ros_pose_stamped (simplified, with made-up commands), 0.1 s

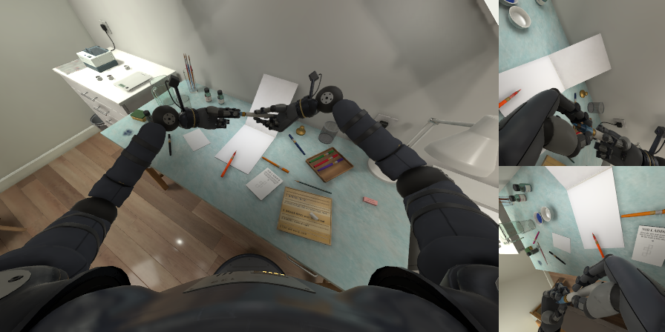R 598 -30 326, 2 100 3, 30 3 -95, 5, tips 16 37 125, 24 55 125, 6 59 126, -10 42 56, -22 41 51. L 600 47 327, -1 -100 -2, -80 -1 59, 5, tips 16 -33 124, 24 -53 126, 6 -54 125, -10 -40 61, -20 -36 57. Base. Head 0 55. Camera 121 0 699, 57 0 -82, 0 -100 0
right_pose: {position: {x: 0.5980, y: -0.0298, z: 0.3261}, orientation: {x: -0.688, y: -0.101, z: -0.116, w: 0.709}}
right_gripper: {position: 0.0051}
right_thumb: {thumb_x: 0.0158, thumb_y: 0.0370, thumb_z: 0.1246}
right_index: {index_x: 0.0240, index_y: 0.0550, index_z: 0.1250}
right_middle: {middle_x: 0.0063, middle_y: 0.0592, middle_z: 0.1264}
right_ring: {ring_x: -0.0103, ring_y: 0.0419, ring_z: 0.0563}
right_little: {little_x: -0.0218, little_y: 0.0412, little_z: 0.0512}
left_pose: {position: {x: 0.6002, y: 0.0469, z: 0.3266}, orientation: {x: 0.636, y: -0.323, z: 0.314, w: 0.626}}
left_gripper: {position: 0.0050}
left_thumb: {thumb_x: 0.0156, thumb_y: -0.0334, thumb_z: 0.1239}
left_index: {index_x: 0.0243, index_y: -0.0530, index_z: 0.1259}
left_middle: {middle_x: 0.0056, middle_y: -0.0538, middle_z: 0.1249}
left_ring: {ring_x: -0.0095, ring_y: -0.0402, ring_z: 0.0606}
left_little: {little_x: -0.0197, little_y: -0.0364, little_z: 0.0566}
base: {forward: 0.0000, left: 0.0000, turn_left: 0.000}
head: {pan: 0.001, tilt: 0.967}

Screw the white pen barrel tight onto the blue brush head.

right_pose: {position: {x: 0.5988, y: -0.0300, z: 0.3270}, orientation: {x: -0.695, y: 0.028, z: 0.022, w: 0.718}}
right_gripper: {position: 0.0000}
right_thumb: {thumb_x: 0.0169, thumb_y: 0.0547, thumb_z: 0.1183}
right_index: {index_x: 0.0219, index_y: 0.0483, index_z: 0.1230}
right_middle: {middle_x: 0.0055, middle_y: 0.0467, middle_z: 0.1209}
right_ring: {ring_x: -0.0101, ring_y: 0.0426, ring_z: 0.0557}
right_little: {little_x: -0.0215, little_y: 0.0415, little_z: 0.0507}
left_pose: {position: {x: 0.6017, y: 0.0472, z: 0.3265}, orientation: {x: 0.565, y: -0.434, z: 0.425, w: 0.558}}
left_gripper: {position: 0.0000}
left_thumb: {thumb_x: 0.0161, thumb_y: -0.0476, thumb_z: 0.1191}
left_index: {index_x: 0.0218, index_y: -0.0447, index_z: 0.1225}
left_middle: {middle_x: 0.0054, middle_y: -0.0463, middle_z: 0.1212}
left_ring: {ring_x: -0.0097, ring_y: -0.0404, ring_z: 0.0607}
left_little: {little_x: -0.0191, little_y: -0.0364, little_z: 0.0568}
